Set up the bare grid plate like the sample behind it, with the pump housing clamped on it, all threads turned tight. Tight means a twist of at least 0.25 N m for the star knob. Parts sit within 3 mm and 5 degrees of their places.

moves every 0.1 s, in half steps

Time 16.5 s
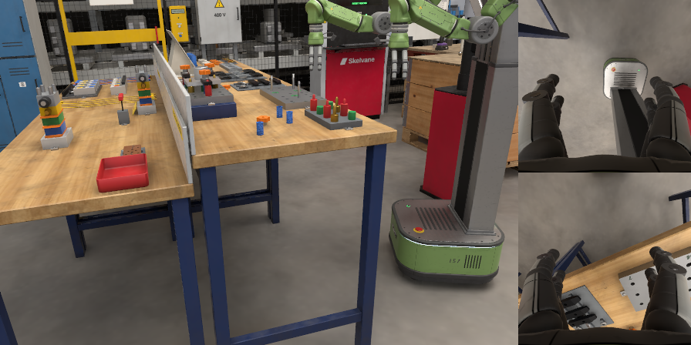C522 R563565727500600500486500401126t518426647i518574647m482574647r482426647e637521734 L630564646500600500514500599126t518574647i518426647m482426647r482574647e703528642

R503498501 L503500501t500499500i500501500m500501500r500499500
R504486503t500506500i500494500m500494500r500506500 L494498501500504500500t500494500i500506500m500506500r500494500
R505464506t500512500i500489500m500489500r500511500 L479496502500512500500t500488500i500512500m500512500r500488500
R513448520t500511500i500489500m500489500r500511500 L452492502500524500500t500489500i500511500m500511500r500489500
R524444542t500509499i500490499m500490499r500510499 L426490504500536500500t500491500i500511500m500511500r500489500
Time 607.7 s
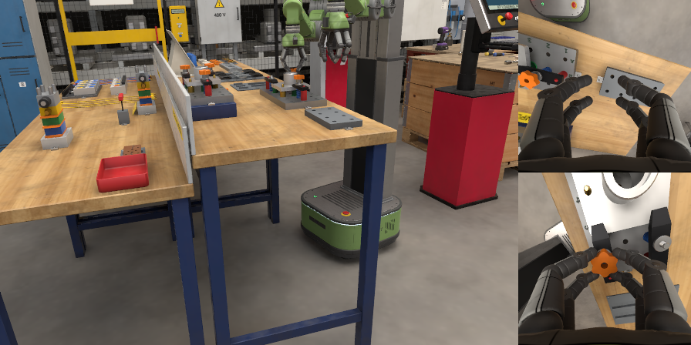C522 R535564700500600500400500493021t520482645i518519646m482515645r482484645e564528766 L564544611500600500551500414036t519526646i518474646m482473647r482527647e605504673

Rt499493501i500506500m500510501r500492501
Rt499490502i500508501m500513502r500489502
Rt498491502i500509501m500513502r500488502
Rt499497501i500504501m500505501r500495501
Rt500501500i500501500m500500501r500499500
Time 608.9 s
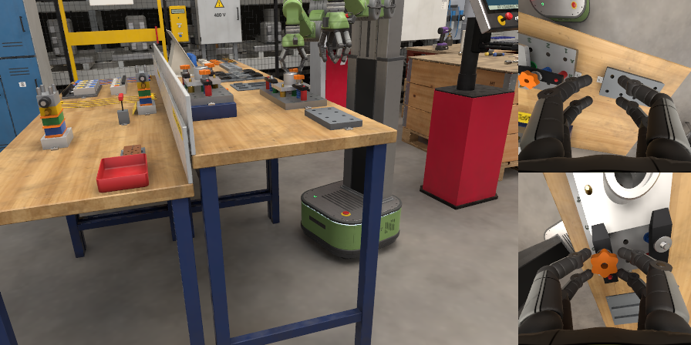C522 R535564700500600500401500490038t518474647i518527647m482527647r482473647e564528766 L564544611500600500551500414036t519526646i518474646m482473647r482527647e604504673

R499498503501408502500
R499498503501386502500
R502498504500382500500
R501498502500382500500
R501500502500382500500
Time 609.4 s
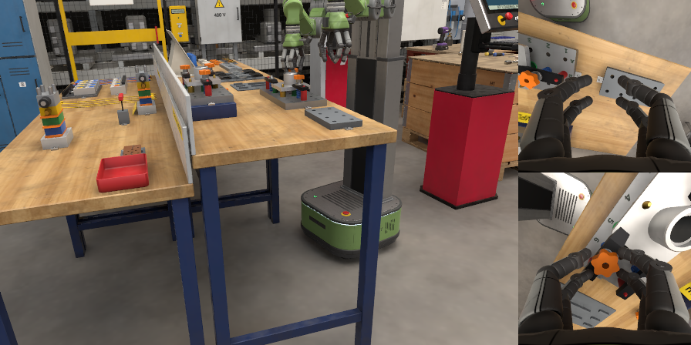C522 R535564700500600500453500412037t518474647i518527647m482527647r482473647e565524767 L564544611500600500551500414036t519526646i518474646m482473647r482527647e604504673

R501500502500382500500
R500498504500382500500
R499498503500382500500
R501498502500382500500
R501498502500382500500
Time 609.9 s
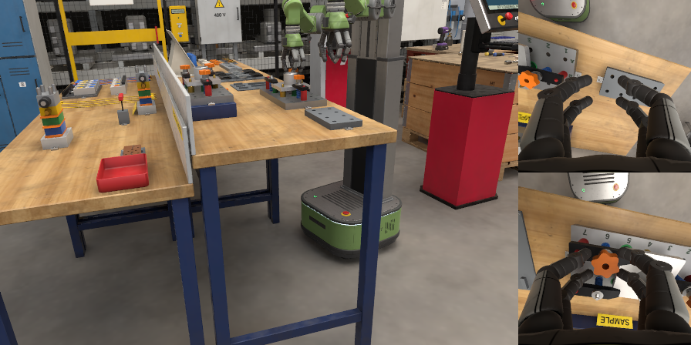C522 R535564700500600500557500418037t518474647i518527647m482527647r482473647e565519768 L564544611500600500551500414036t519526646i518474646m482473647r482527647e604504673

R502498504500382500500
R502500504500382500500
R502500504500382500500
R499498503500384500500e500490500
R501498502500382500500
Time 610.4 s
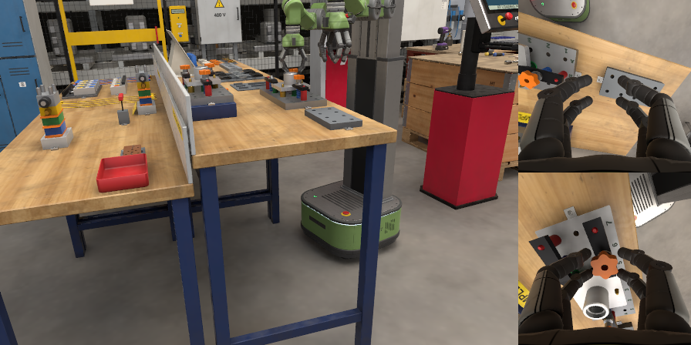C522 R535564700500600500599500512037t518474647i518527647m482527647r482473647e566515769 L564544611500600500551500414036t519526646i518474646m482473647r482527647e604504673

R501498502500382500500e500502500 Le499498498
R502500504500382500500
R499498503498382501500
R501498502498382501500
R502500504500384500500
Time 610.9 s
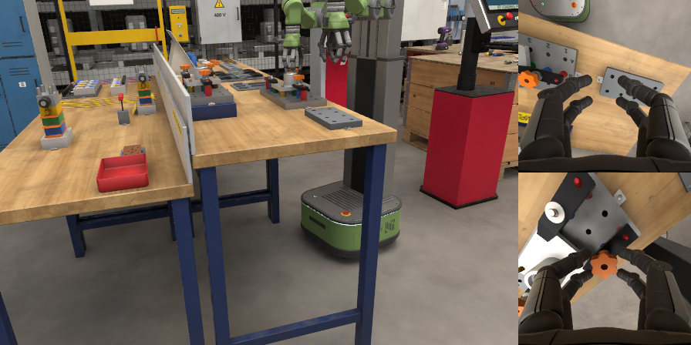C522 R535564700500600500535500594037t518474647i518527647m482527647r482473647e566512770 L564544611500600500551500414036t519526646i518474646m482473647r482527647e604504673

R502498504500382500500t500503500i500497500m500497500r500503500
R499498503500382500500t500509500i500492500m500492500r500509500
R499500503500390500500t500504500i500497500m500497500r500503500
R501498502500430500500t500509497i500486496m500486496r500514496
R502498504500474500500t500518492i500473488m500473488r500529487
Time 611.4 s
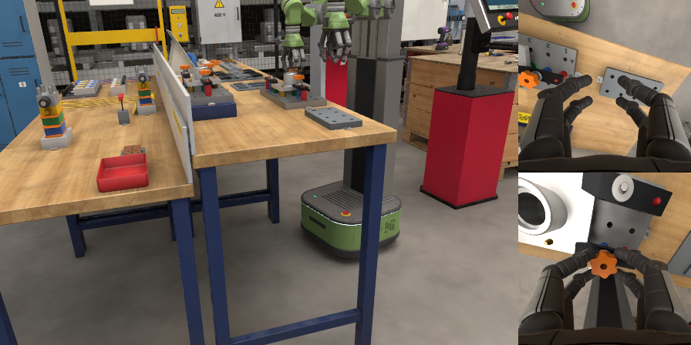C522 R535564700500600500445500583023t519481646i518520646m482519646r482479646e566509770 L564544611500600500551500414036t519526646i518474646m482473647r482527647e604504673

Rt500525487i500464480m500464480r500537479
Rt500518491i500475488m500476488r500527487
Rt499518492i500474487m500475487r500528486
Rt499519490i500472485m500473485r500529484
R502496504498508501500t499524487i500467480m500468480r500535479e499510498 Le499498498
R502496504498548501500t499525487i500465479m500466479r500537478
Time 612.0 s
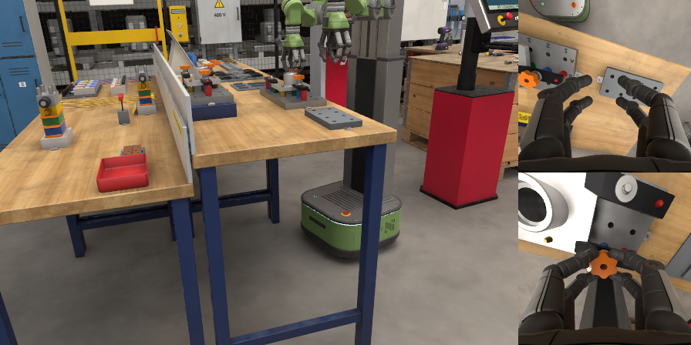C522 R535564700500600500445500583014t519485644i518514644m482513644r482484644e566510770 L564544611500600500551500414036t519526646i518474646m482473647r482527647e605504673

R502496504500592500500
R501496502500614500500t499524487i500466479r500536478
R499496503500618500500
R499496503500618500500
R499496503500618500500
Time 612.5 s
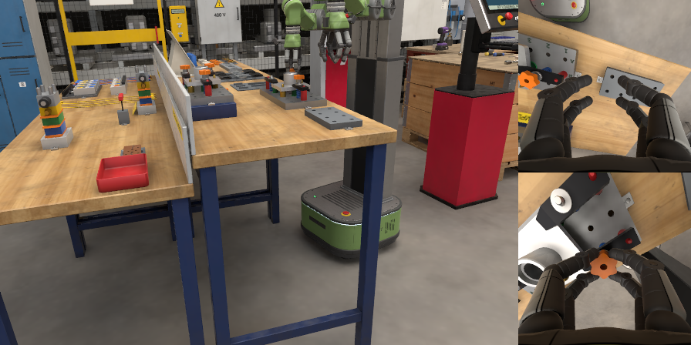C522 R535564700500600500538500593013t520485644i518514644m482513643r482485644e565516769 L564544611500600500551500414036t519526646i518474646m482473647r482527647e605504673

R499496503500620500500
R497496504500618500500
R498496505500618500500
R498496505501618502500
R498496505501618502500
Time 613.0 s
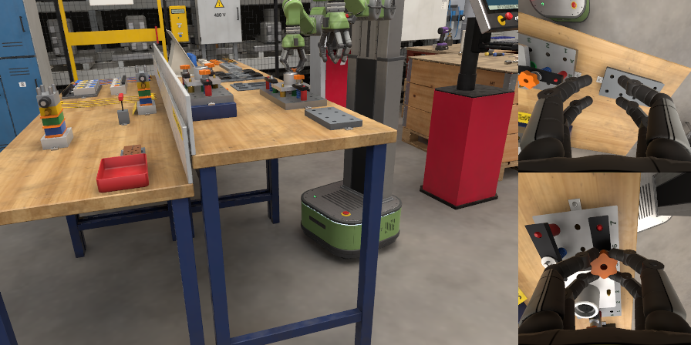C522 R535564699500600500600500509013t520486644i518514644m482513644r482485644e565522768 L564544611500600500551501414036t519526646i518474646m482473647r482527647e605504673

R498496505500618500500e498508496
R498496505500618500500e500498500
R499496507500618500500
R499496507500620500500e498502496
R499496507500618500500e499496498
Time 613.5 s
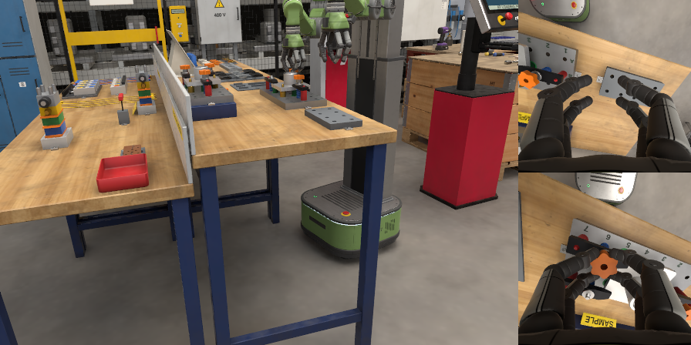C522 R535564699500600500554500416013t520486644i518514644m482513644r482485644e565525767 L564544611500600500551500414036t519526646i518474646m482473647r482527647e605504673

R499496507500618500500e499496498
R499496507500618500500e498498496
R501496506500618500500e499498498
R501496506500620500500e500496500
R502496508500618500500
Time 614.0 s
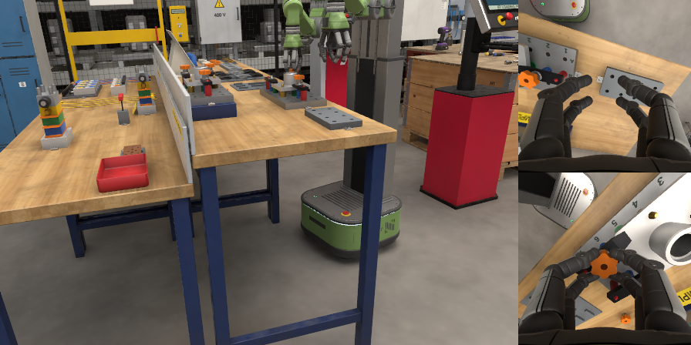C522 R535565699500600500450500413013t520486644i518514644m482513644r482485644e565524767 L564544611500600500551500414036t519526646i518474646m482473647r482527647e605504673

R501496506500618500500m500467479
R501496506500618500500t499515492i500475487m500476487r500526486
R501496506500610500500t499500499i500495498m500496498r500506497
R503496505500570500500t499489502i500510502m500511502r500490502
R503496505500526500500t499488503i500512503m500514503r500488503
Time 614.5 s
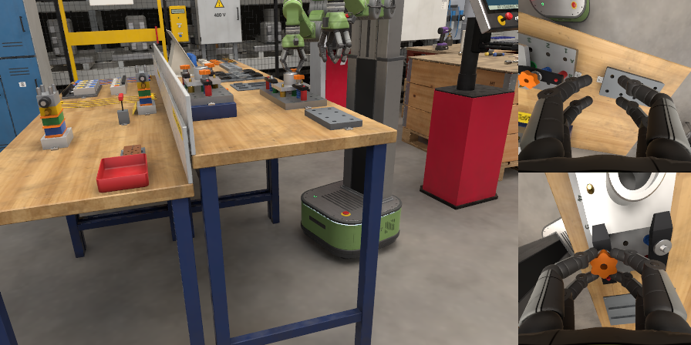C522 R535564700500600500400500490019t520482645i518517644m482516644r482482645e564529766 L564544611500600500551500414036t519526646i518474646m482473647r482527647e605503673

Rt499489503i500513503m500514503r500488503
Rt499495501r500494501
Rt499500500i500502500m500502500r500499500
Ri500499499m500499499r500501499
Rm500498500
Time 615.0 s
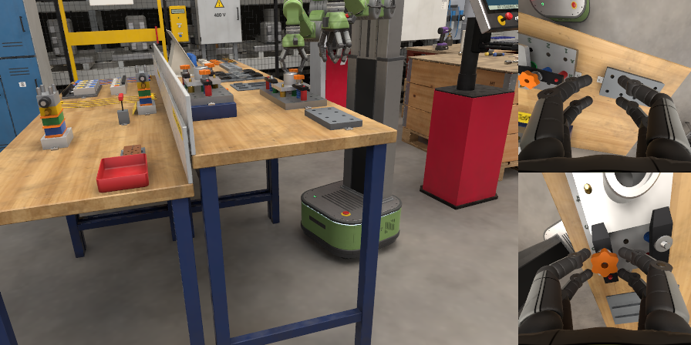C522 R535564700500600500400500492039t518473647i518528647m482528647r482473647e564529766 L564544611500600500551500414036t519526646i518474646m482473647r482527647e605504673

Ri500499500
R502498504500474500500m500499500
R502498504500428500500
R501498502500394500500
R499500503500384500500
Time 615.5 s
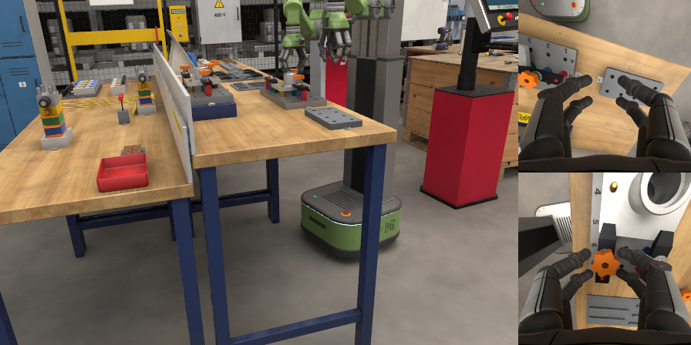C522 R535564700500600500414500449038t518473647i518527647m482526647r482473646e564527766 L564544611500600500551500414036t519526646i518474646m482473647r482527647e605504673

R500500504500382500500
R501498502499382498500
R501498502500382500500
R502500504500384500500
R502500504500384500500
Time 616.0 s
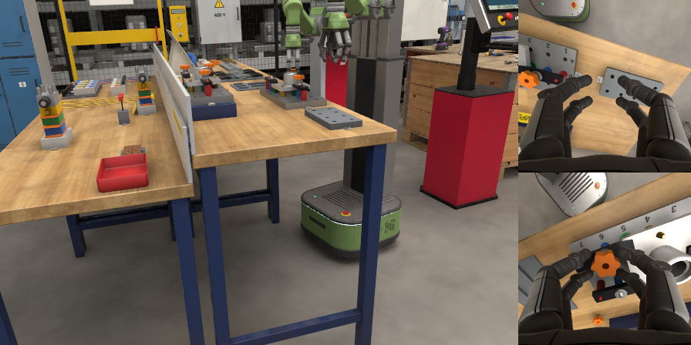C522 R535564700500600500505500400038t518473647i518527647m482526647r482473646e565522768 L564544611500600500551500414036t519526646i518474646m482473647r482527647e605504673

R499498503500382500500
R499498503500382500500
R502500504500382500500
R501498502498382501500
R501498502500382500500
